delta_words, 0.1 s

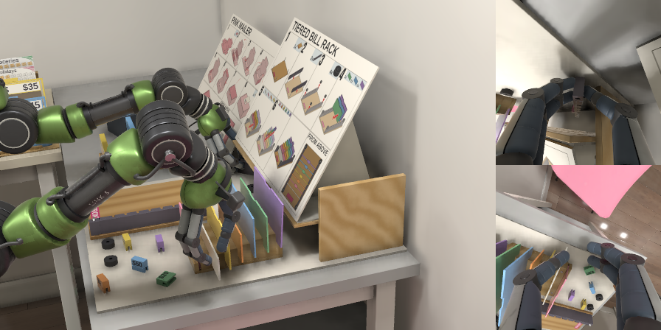R -88 590 992, 0 100 0, -70 0 -72, 26, tips 0 -22 145, 12 21 146, -12 21 146. L -54 663 1491, 48 81 -34, 52 5 85, 7, tips 0 13 144, 12 -11 146, -12 -11 146. Base. Camera 691, -2 41 91, 100 5 0

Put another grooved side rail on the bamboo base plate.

R right 0 close 1t500500500i500499500m500500500 L left 3 up 1 away 7 cw 9 close 7t500467479i500525487m500530482 B500500500
